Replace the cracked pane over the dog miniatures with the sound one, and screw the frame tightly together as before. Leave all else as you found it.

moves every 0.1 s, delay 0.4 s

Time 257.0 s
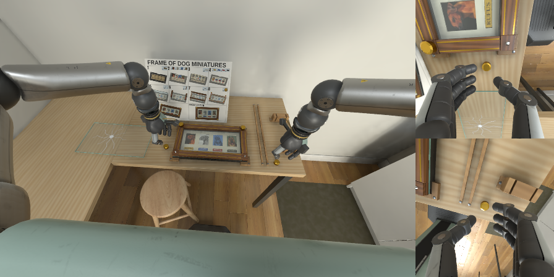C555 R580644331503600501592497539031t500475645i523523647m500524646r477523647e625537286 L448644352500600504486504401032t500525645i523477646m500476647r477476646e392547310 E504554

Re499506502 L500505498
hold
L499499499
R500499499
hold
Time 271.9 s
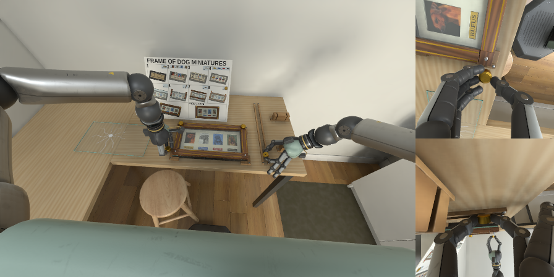C555 R569657338431572505492500400021t500479644i523597634m500518646r477597634e636563270 L454645339500600503504503400018t500519645i523490646m500483646r477491646e392546310 E504554

R499494499r500498501
R500492499i500497502
R500491499i500495503r500497501
R500487500r500497502
R499485500i500497502r500496502
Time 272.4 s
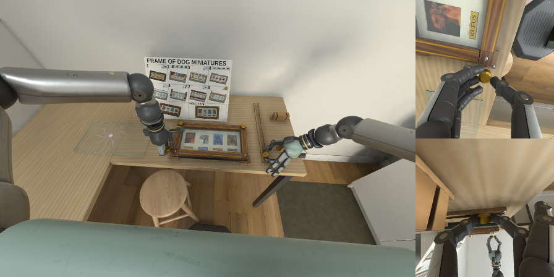C555 R569657338431572505492500400021t500479644i523592638m500518646r477591639e636563269 L454645339500600503504503400018t500519645i523490646m500483646r477491646e392546310 E504554

R499490499i500497502
hold
hold
hold
R500498498500499493500
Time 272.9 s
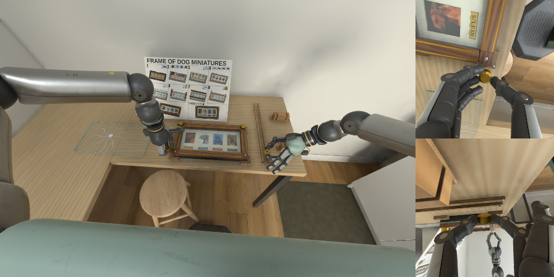C555 R569651338431572505492500400021t500479644i523587641m500518646r477584642e637561268 L454645339500600503504503400018t500519645i523490646m500483646r477491646e392546310 E504554

R501497497500498486500
R502496497500497480500t500505499m500493498
R503496496499497476500t500504499m500494498e490482520
R503496496499497474500t500505499m500492498r500499500
R503497496499497474500t500506498i500498501m500491497r500497501
R503498496499497474500t500508498m500489496r500496502
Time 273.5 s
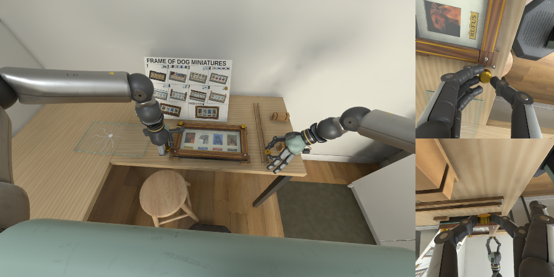C555 R570650338439579504494501400021t500479644i523585642m500518646r477584642e637559269 L454645339500600503504503400018t500519645i523490646m500483646r477491646e392546310 E504554

R503498496499497474500t500509497i500497501m500488495
R502499496499497473500t500509497i500497501m500486495r500497502 Lt500494498m500506498
R502501495500498473500t500510497i500497501m500485495e459484542
R502502495501498474500i500496502r500498501e451479542
R503504494500497474500t500509497m500487495e442482542
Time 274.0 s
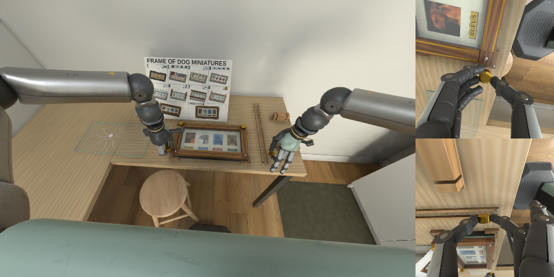C555 R573650336481598501500501400020t500479644i523584642m500517646r477581643e630551282 L454645339500600503504503400018t500519645i523490646m500483646r477491646e392546310 E504554

R503505493500497474500t500509497m500486495e433486540
R503505494501498474500t500510497m500485494e428492535
R505506494502497474500e420501530
R505506494501497474500e417508523
R504506495501498476500e422514514
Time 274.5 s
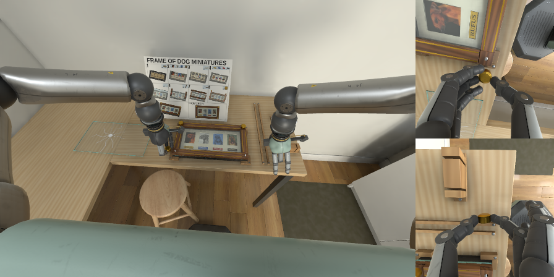C555 R576650334531595502505500400019t500480644i523579645m500517646r477578645e607542303 L454645339500600503504503400018t500519645i523490646m500483646r477491646e392546310 E504554

R502506496501498481500e443520507
R501508497501498490500t500508497m500487495e473521502
R502511497t500507498m500489496e494515501
R503510498t500504499m500494498e501511501
R501506500i500502499m500493498r500502499e501507501
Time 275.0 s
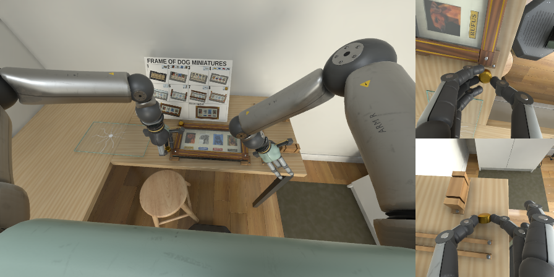C555 R580652332572570506509500400019t500480645i523578645m500517646r477578645e566542317 L454645339500600503504503400018t500519645i523490646m500483646r477491646e392546310 E504554

Ri500504498m500493498r500504498
R500502499t500505498m500491497
Rt500506498i500501499m500489496r500501500
Rt500506498i500498501m500487496r500499501
Rt500505499i500498501m500490497r500498501
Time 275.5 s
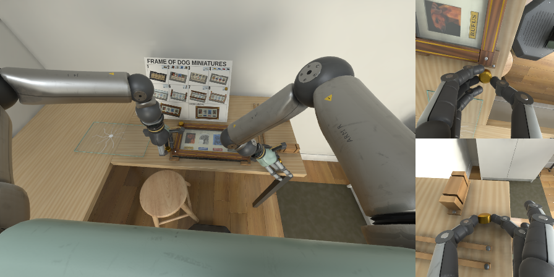C555 R580657332577563508511500401020t500480645i523578645m500518646r477578645e559550318 L454645339500600503504503400018t500519645i523490646m500483646r477491646e392547310 E504554

R499501498499500501500t500502500i500501500m500497499r500499500
R498501498t500499500m500501500r500501499
R497502498
R496502498t500499500m500501500
R496502498t500498500
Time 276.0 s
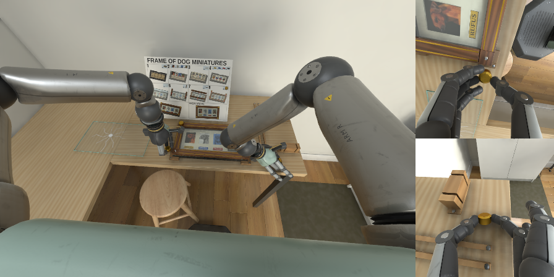C555 R581657332578562509511500401019t500481644i523580644m500518647r477580644e559550318 L454645339500600503504503400018t500519645i523490646m500483646r477491646e392546310 E504554

R496502498t500496500m500503499
Rt500491500i500507496m500507499r500507496
R499500498t500489501i500513492m500506500r500514492
R499492499t500489501i500513491r500516490e498490500
R500484499t500490501i500513491r500513491e495483499
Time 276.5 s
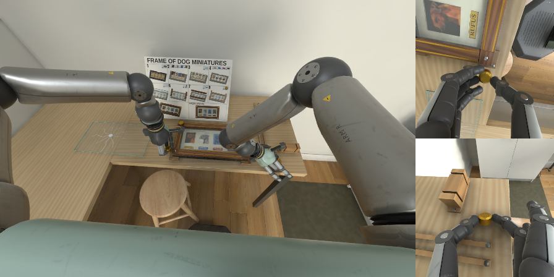C555 R579657332578562508510500401022t500480644i523581644m500520647r477581643e558550318 L454645339500600503504503400018t500519645i523490646m500483646r477491646e392546310 E504554

R501484499499499501500t500498500i500510493r500508493e502481499
R502487498498497507500t500502500i500507495r500505496e519480498
R503487499496496515500r500503497
R504489499495495521500t500503500
R503489499495494524500i500501499r500501499
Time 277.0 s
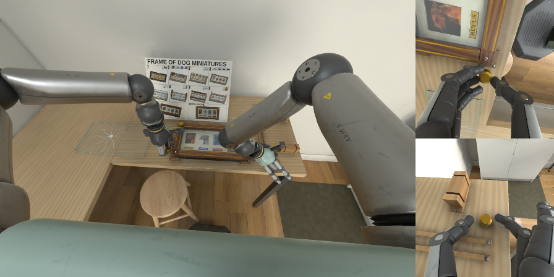C555 R578654332577563508511500401039t500469645i523595635m500526647r477597634e557547317 L454645339500600503504503400018t500519645i523490646m500483646r477491646e392547310 E504554

R502489499494493525500e579481473
R502489500494493525500e586498465
R503489501495494524500e579509460
R504490500495494523500e568517458
R504491500496494521500e553520461
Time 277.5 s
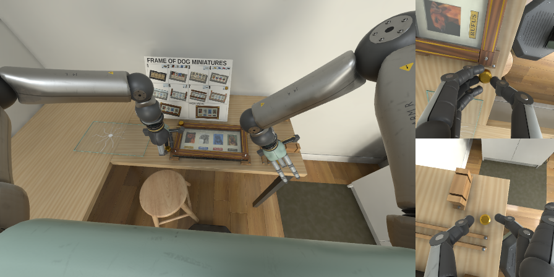C555 R579648331556583508520496402037t500471645i523602630m500526647r477602629e580530312 L454645339500600503504503400018t500519645i523490646m500483646r477491646e392546310 E504554

R503493500497496517500e535514470
R502494500498497511500e520508481
R500497500499498506500e509503491
R500499499
hold
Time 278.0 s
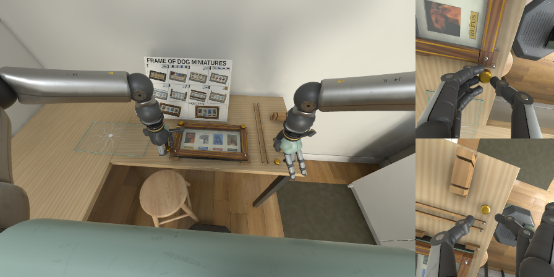C555 R579643331514599503534498406037t500472645i523602629m500526647r477603629e619534291 L454645339500600503504503400018t500519645i523490646m500483646r477491646e392546310 E504554

hold
hold
hold
hold
Rt500493503i500496503m500507502r500496504
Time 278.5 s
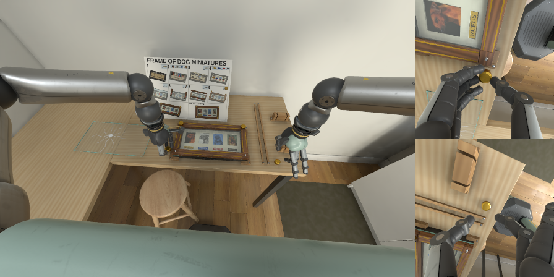C555 R580642332502600501537500407037t500472645i523602629m500526647r477603629e625536286 L454645339500600503504503400018t500519645i523490646m500483646r477491646e392546310 E504554

Rt500478505i500487509m500522504r500487510
Rt500463503i500479514m500535502r500478515
Rt500464499i500477513m500535499r500477514
Rt500471496m500525497r500483509
Rt500483495m500515496
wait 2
R500496499500499500500t500499499i500497501m500499500r500497500
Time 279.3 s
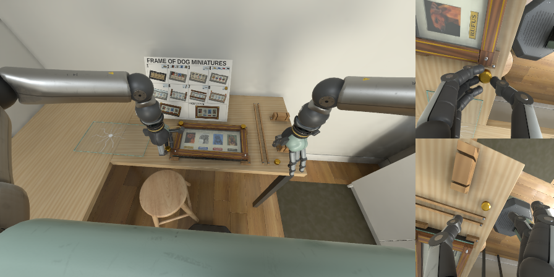C555 R580642332502600501537500407099t500441650i523583642m500559650r477584643e625536286 L454645339500600503504503400018t500519645i523490646m500483646r477491646e392546310 E504554

R500494499500498500500t500503500i500493501m500495500r500494500
R500495499500495500500t500507500i500491500m500492500r500492499
R499498499500491500500t500510500i500490500m500490500r500491500
R500499498500488500500t500510500i500490500m500490500r500490500
R500499498500486499500t500508500i500489500m500489500r500490500
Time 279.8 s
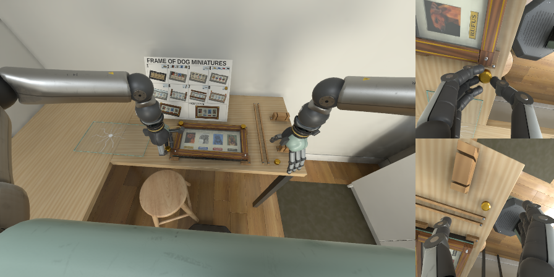C555 R580642331502600501537500407126t500426645i523574646m500573647r477573647e625536285 L454645339500600503504503400018t500519645i523490646m500483646r477491646e392546310 E504554

R500499498500483499500t500507500i500489500m500489500r500489500
R500500498500481500500t500506500i500489500m500489500r500489500
R500500498500479500500t500506499i500489500m500489500r500489500e501504500
R501499498500477500500t500507499i500489500m500489500r500489500
R501499498500474500500t500508499i500489500m500488500r500489500
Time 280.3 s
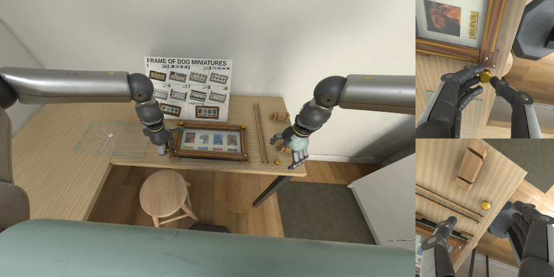C555 R580641331503600501553499415102t500438646i523558647m500558647r477559647e625535285 L454645339500600503504503400018t500519645i523490646m500483646r477491646e392546310 E504554

R500499498500472500500t500509500i500489500m500488500r500489500
R500499498499471499500t500510500i500488500m500488500r500488500
R501499498499470499500t500511500i500488500m500488500r500488500
R501499498500470500500t500510500i500488500m500490500r500488500
R501499498500471500500t500510500i500495500m500495500r500494500e502507499
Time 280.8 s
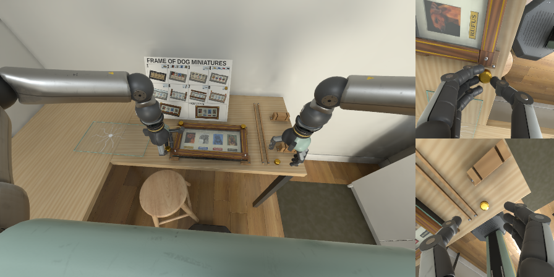C555 R580641331503600501584498445076t500447645i523542647m500541647r477542647e626535284 L454645339500600503504503400018t500519645i523490646m500483646r477491646e392546310 E504554

R501499498500473500500t500510500i500496500m500496500r500495500
R500500498500475500500t500511500
R500499499500477500500i500499500m500499500r500499500
R500499499500479500500t500503499i500497499m500497499r500497499
R500500499500482500500t500502500i500499500m500499500r500499500
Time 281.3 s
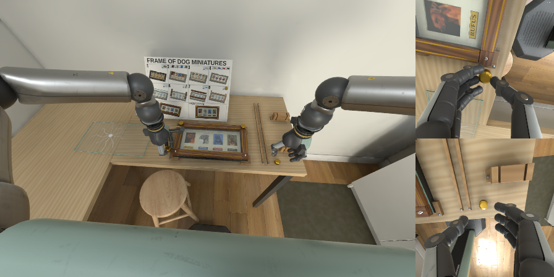C555 R581641330503600501600497499047t500461645i523526647m500526647r477526647e626535284 L454645339500600503504503400018t500519645i523490646m500483646r477491646e392546310 E504554

R500501498500485499500t500504500
R500505498500490499500t500503500i500499500m500499500r500499500
R500510498500495500500t500507498i500497499m500497499r500497499
R500512498t500502500i500501500m500501500r500501500
R500511499t500501500i500501500e500511503
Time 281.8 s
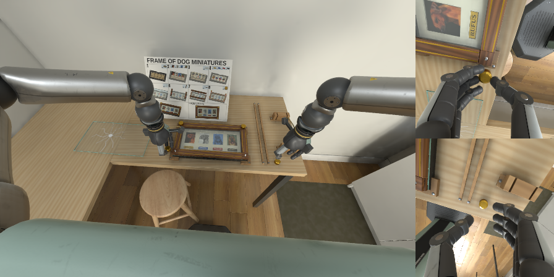C555 R581641330503600502592497540035t500470645i523523646m500523646r477523647e627535284 L454645339500600503504503400018t500519645i523490646m500483646r477491646e392546310 E504554

R500509499e501512502
R500507499r500501500e501510501
R500506499
R499505499
R499502499
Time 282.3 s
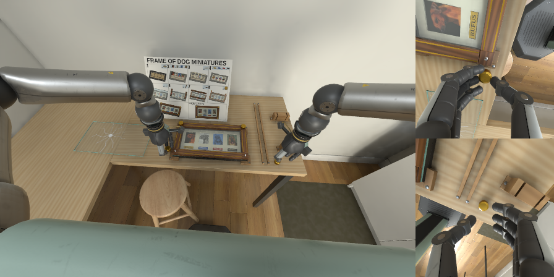C555 R581646330503600501587497549030t500475644i523523646m500522646r477523647e626538285 L454645339500600503504503400018t500519645i523490646m500483646r477491646e392546310 E504554

R500500499
hold
hold
R500507499
R499516500
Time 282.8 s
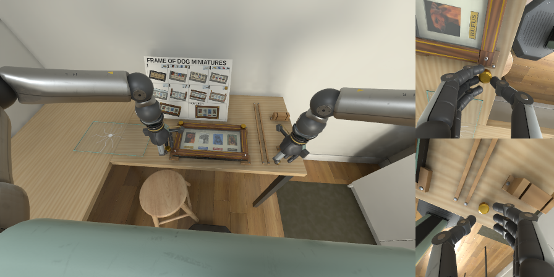C555 R581649330503600501587497549031t500474645i523523646m500523647r477524647e627541285 L454644339500600503504503400018t500519645i523490646m500483646r477491646e392546310 E504554

R499519500500499500500
R499516499
R500509499
hold
R500501499
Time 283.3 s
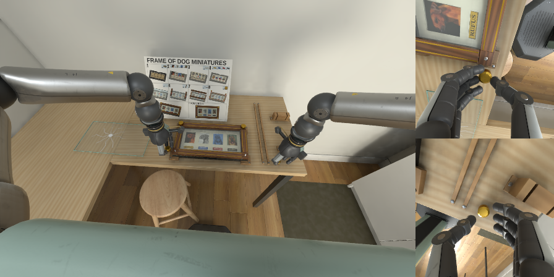C555 R581654330503600501587497549031t500474645i523523646m500523647r477524647e626543286 L454644339500600503504503400018t500519645i523490646m500483646r477491646e392546310 E504554

Rt500500501
Ri500499500m500498500r500498500
Rt500504501i500495500m500495500r500495500
hold
Rt500505500i500495500m500495500r500495500
Rt500505500i500495500m500495500r500495500
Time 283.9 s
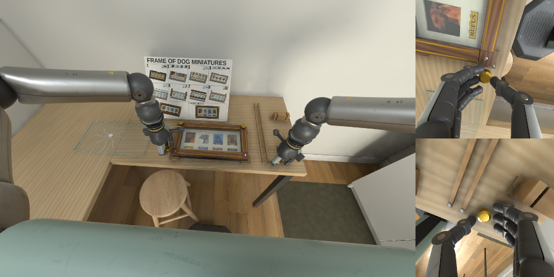C555 R581657330503600501587497550030t500475644i523523646m500523647r477524647e625545287 L454645339500600503504503400018t500519645i523490646m500483646r477491646e392546310 E504554

R501501500t500506500i500495500m500495500r500495500
Ri500495500m500495500r500495500
Rt500501500i500495500m500500499r500495500
R502501499i500495500m500500499r500495500
Rt500506498i500499499m500496499r500499499
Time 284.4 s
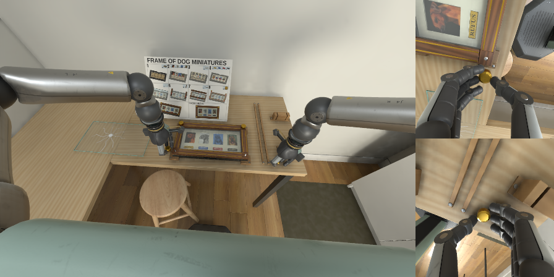C555 R581657330502600501587497550021t500478645i523516646m500517647r477517647e626545287 L454645339500600503504503400018t500519645i523490646m500483646r477491646e392546310 E504554

R501501499t500510497i500499499m500494499r500498499
Rt500513495i500498498m500492498r500498498
Rt500511496
Ri500497499m500490497r500498499
hold
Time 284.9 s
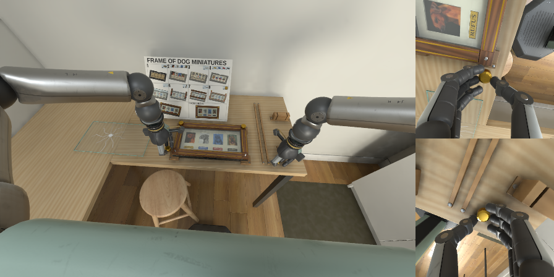C555 R581657330502600501587497550020t500479645i523511646m500516647r477511646e626545287 L454645339500600503504503400018t500519645i523490646m500483646r477491646e392546310 E504554

R500499499
hold
R500496499
R500491499
R500481499
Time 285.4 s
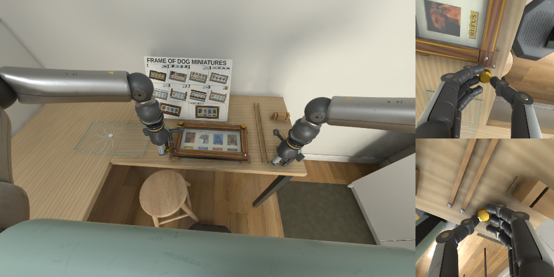C555 R581657330503600502587497549017t500482644i523510645m500516647r477509645e626545287 L454644339500600503504503400018t500519645i523490646m500483646r477491646e392546310 E504554

R499473499
R496469499
R490469500500498500500
R474478501500492500500
R459489502500486500500e476490525
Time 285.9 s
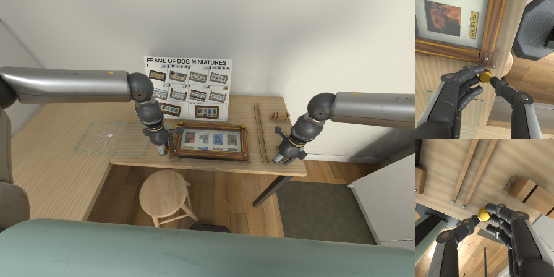C555 R581651330503600502587497549017t500482644i523510645m500517647r477508645e626543286 L454644339500600503504503400018t500519645i523490646m500483646r477491646e392546310 E504554

R450496502500484500500e467493532
R449499502500484500500
R458501500500482500500t500508498m500489496
R471502500500479501500
R486504500500478501500
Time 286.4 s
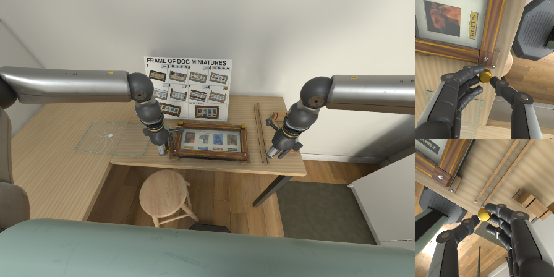C555 R568640331502600502579497561017t500482644i523510645m500517647r477508645e622537290 L454645339500600503504503400018t500519645i523490646m500483646r477491646e392546310 E504554

R497506499500480501500
R501506499501486501500e495498502
R500506499501492500500e494494503
R500503499e496495502
hold
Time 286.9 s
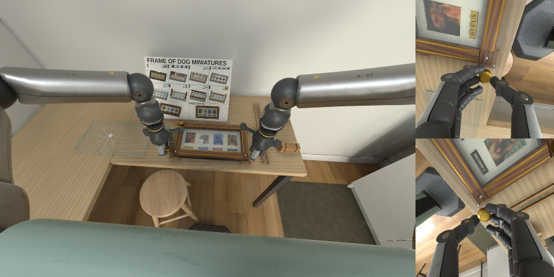C555 R551642332502600502551497586017t500482645i523510645m500516647r477508645e609536301 L454645339500600503504503400018t500519645i523490646m500483646r477491646e392546310 E504554

hold
hold
hold
R493500502t500509497m500488496r500499500 L508500500
R486501505 L516500500
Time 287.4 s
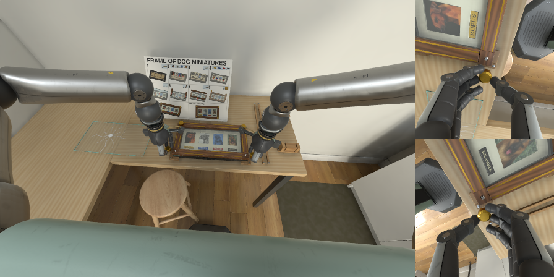C555 R551644332501600503541497591017t500482645i523510645m500516647r477508645e607534301 L454645339500600503504503400018t500519645i523490646m500483646r477491646e392546310 E504554

R485501506 L517501500
R488501504 L514502500
R493502501 L508502499
R498504499 L503503499
R500504499 L500504499
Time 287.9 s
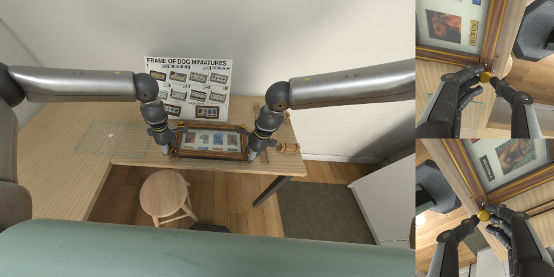C555 R547645334501600503541497591017t500482645i523510645m500516647r477508645e603535304 L459645339500600503504503400018t500519645i523490646m500483646r477491646e396547312 E504554

R500504499 L500504499
R500502499499502500500 L500502500501503500500
R500500498499506500500 L500500500501506500500
R500500498500511500500 L500499500500510500500e502495501
R500500498500516500500 L500499500500515500500t500492497m500507498r500501499
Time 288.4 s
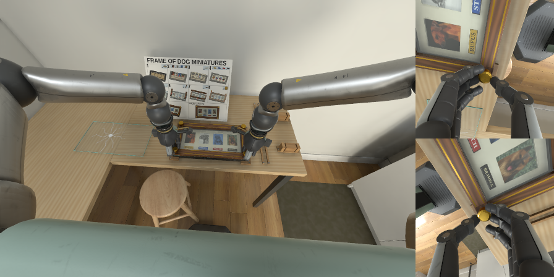C555 R545647334501600503541497591016t500482645i523510645m500516647r477507645e601536305 L461647339500600503504503400018t500519645i523490646m500483646r477491646e398548314 E504554

R499500498500523500500 L500499501500524500500t500494498m500506499
R499500497500531500500 L501500502500532500500
R498500497500538500500 L501500502500538500500r500499500
R497500497499543500500 L502499503501542500500t500493498m500506498e505492502
R497500498499543500500t500507498m500488495 L502499503501542500500t500492497r500500501
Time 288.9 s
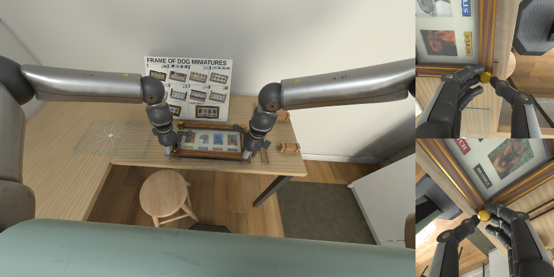C555 R545647334502600502559497580016t500482645i523510646m500516647r477507645e601537306 L461647340500600503484503401018t500519644i523490646m500483646r477491645e399547314 E504554

R497499498499538499500 L503499502500538500500t500491497i500503499m500507497r500501500
R498499498499523499500 L502499501500524500500
R499500499500508500500 Lm500507498
L501499500
hold
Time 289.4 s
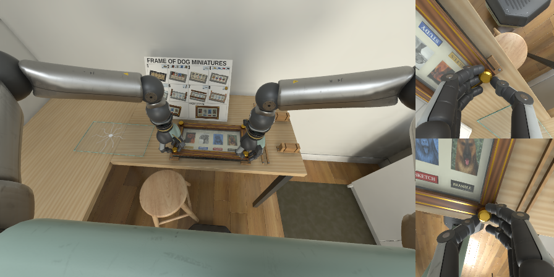C555 R543647333503600501598497519015t500483645i523510646m500516647r477507645e602542306 L462648341502600502422503438017t500519645i523490646m500484646r477491645e399544314 E504554

R500499499500501500500t500505498m500491496 L501499500500501500500
R499499499500507500500t500502500i500499500m500497499 L501499501500507500500t500490496i500503499r500501499
R498499499500517500500t500501500m500499500 L502499501501516499500
R498500500499534500500t500501500m500499500e496506502 L504499501501534499500
R497500501499550500500i500499500 L505499501500549500500e512490505
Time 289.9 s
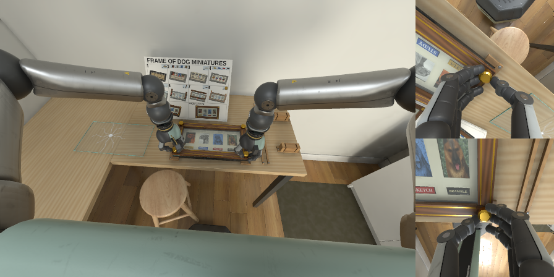C555 R543647333503600500600497506015t500482645i523510645m500515647r477507645e601544307 L462648341503600501413503450017t500519645i523490646m500484646r477492645e400543314 E504554

R497500502499556499500e496502502 L506499500500555500500e514489506
R498500503499557500500e495499502 L506499499501557500500e513491505
R498499503500557500500i500499499m500497499 L506499498501558499500e512490504
R499499503500557499500m500496499e500504500 L506499497500558500500t500490497i500504499m500508498e514489505
R500499504499558500500e500501500 L506499496500558500500e516489505
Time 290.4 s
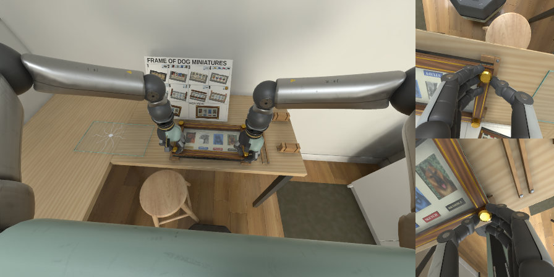C555 R542647334502600498585497447018t500482645i523511646m500517647r477507645e601546307 L463648342503600499400503508017t500518644i523490646m500484646r477493644e402541315 E504554

R501499504499558500500t500502499m500495499e503504499 L505499495500558499500e511491503
R502499503499558500500e505509498 L504499494500558499500e506498502
R502499503499558499500i500498499m500494498e503502498 L503499494501558500500t500492497i500505498m500507497r500500501e508498503
R503499503500558499500m500494498e503500498 L502499493501558500500t500493498i500504499m500506498e503502502
R503499502500557500500t500502499 L501499493500558500500t500494498i500503499r500499501
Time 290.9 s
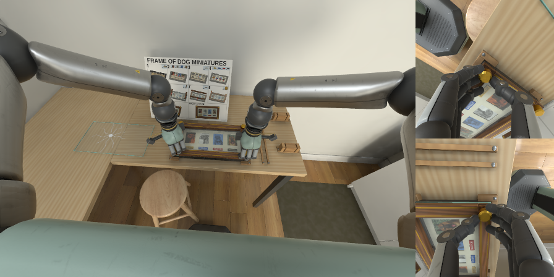C555 R541648336500600497493497400018t500482645i523511646m500518648r477507645e601546307 L465648340501600497461504592015t500518644i523489646m500485647r477493644e408535317 E504554

R504498501500557500500m500493498 L499499493500558500500t500495499m500505498e502503501
R505498501499558500500 L499499494500558500500t500496499i500503499m500504498r500498501e499501500
R504499500499557499500i500498500e502500499 L497499495500557499500t500497499i500503499e498501499
R504499499499557499500t500503499i500497500e501496499 L496499497500557500500t500499499m500502499e496502499
R504498499500558499500e503501498 L496499498500558500500i500504499m500501500r500498501e497500499
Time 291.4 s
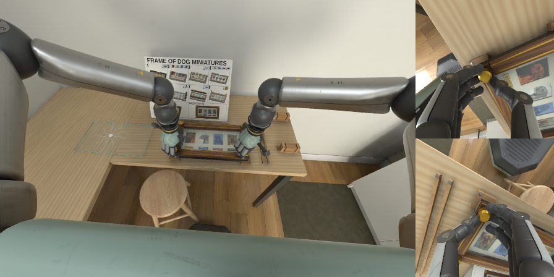C555 R543648337497600499408497461017t500482645i523511645m500516647r477507645e604549305 L465648338498600498565503576016t500518644i523489647m500484647r477492645e410534318 E504554

R504499498500558500500i500498499m500494497e502498499 L496499499500558500500t500499500r500498500e494502498
R504499497499557500500t500504499e500497500 L497499500500558500500t500498500i500507498r500499500e495501498
R503498496499557500500m500494498e501503499 L497499501500557500500i500508497m500503499r500501500
R502498496500556499500t500505499e499507501 L497499502500556500500i500507497
R501498496500553499500e498508501 L499499502500553500500t500499500i500504498m500502499r500500499e505487499
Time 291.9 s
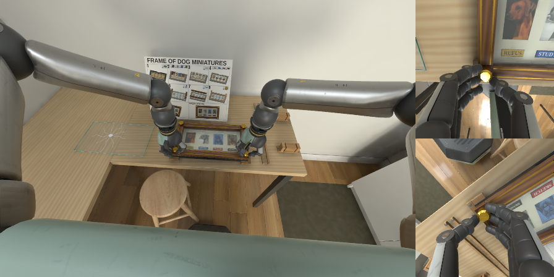C555 R544648337498600502423497564016t500481645i523510646m500515647r477507645e607551304 L463648337497600501597503478015t500518644i523487647m500485646r477490646e408534317 E504554

R501499497500534500500e499505501 L500499501500534499500t500500499m500501500r500499500e507487499
R501498498500513500500t500507498m500495498 L501499499500513499500
L501499498500503500500i500505498
Rt500507498i500500499 Lt500497499i500508497m500503499r500501500
Ri500501499m500497498r500501500 Lt500496499
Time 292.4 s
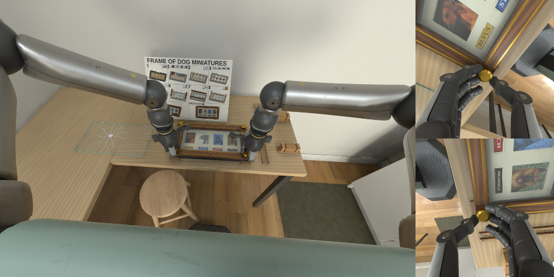C555 R545648335501600503513497599016t500481645i523509645m500514647r477507645e607552303 L461648338498600503533503406015t500518645i523487647m500485646r477490646e408530316 E504554

Rt500503498i500505500m500501499r500504500 Lt500498500i500503499m500501500
R500499500500499501500t500498498i500512501m500505499r500511501 L501499498500499500500t500501500i500499500m500499500r500499500
R500499500500498501500t500495498i500515501m500508499r500514502 L501499498500498500500i500499500r500498500
R500499499500497500500t500494499i500511501m500508500 L501499498500497500500t500502500i500499500m500499500
R500498499500492500500t500495499i500505501r500507501 L501499498500492500500t500502500i500499500m500499500r500498500
R500498500500484500500t500496500m500502501 L501498497500485500500t500503500i500498500m500497500r500497500
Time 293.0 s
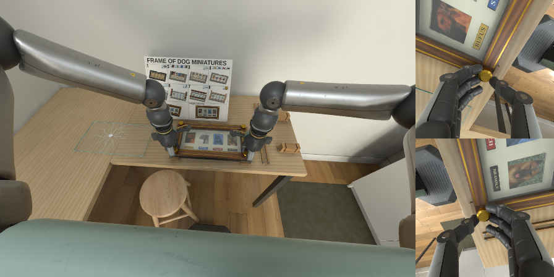C555 R545648335501600503519497598016t500481645i523511645m500515646r477508645e607553303 L461648339499600503528503404015t500518644i523487647m500485647r477490646e409528315 E504554

R501498501501470500500t500499501i500499500m500501501r500502500 L502497496500470500500t500506500i500492499m500493499r500492500
R500498501501455500500i500499500 L503497495500454500500t500507500i500489499m500492499r500489500e495516502
R499498502501447500500r500501500 L504498496500447500500t500505501i500492500m500495500r500491501e493520502
R498499503501445500500e497490502 L504499497500445500500t500502501i500497500r500494501
R497499502500444500500 L504500498500445500500
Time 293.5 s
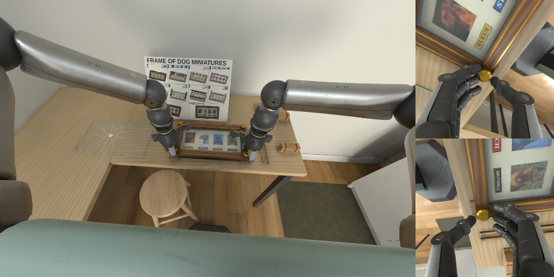C555 R545647335500600503505497600032t500474644i523525647m500524646r477522646e607552303 L461648338498600503540503409020t500520644i523484647m500482647r477488646e408529315 E504554

R497498501500445500500 L505499499500445500500m500501500
R497499501501445501500e493490504 L505499500500444500500e504510504
R497500500501445501500 L505500500500445500500e502507503
R496499499501445500500 L504500501500446500500e501506502
R496500497501445500500 L503499502499445500500e501506501
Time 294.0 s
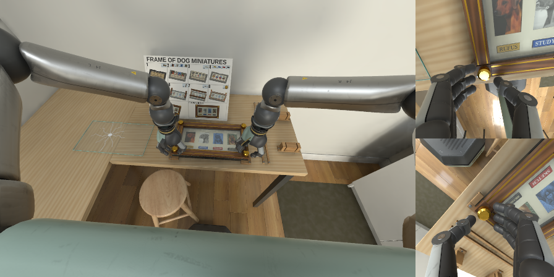C555 R544645337498600502421497561032t500474645i523524647m500524647r477524646e606546304 L463646337497600501598503481033t500526645i523475647m500475647r477477647e406535316 E504554

R496499498501445501500 L502499503499445500500
R497499497501445501500 L502499504500445500500
R498499497501445500500e487486505 L501499505500445501500
R498499495501445500500 L500499504500445501500
R498499495501445500500 L499499503500445500500
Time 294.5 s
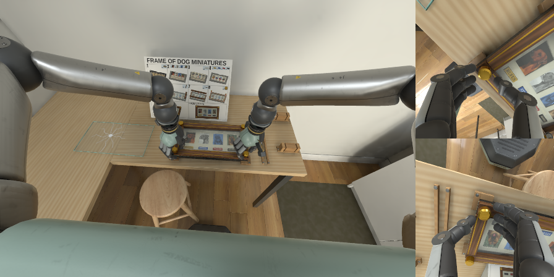C555 R543647337497600499408497462032t500474645i523524647m500524647r477524646e602542306 L465647338498600497565503576032t500526645i523475647m500476647r477476647e406541317 E504554

R499500495501445501500 L498499503500445500500e494507498
R500499495501445501500 L497499503500445500500
R501499495501445500500 L497499503500445500500e495504497
R502500496501446500500e496497500 L496500501500446500500
R502498496501445501500e498499500 L496498500500445500500
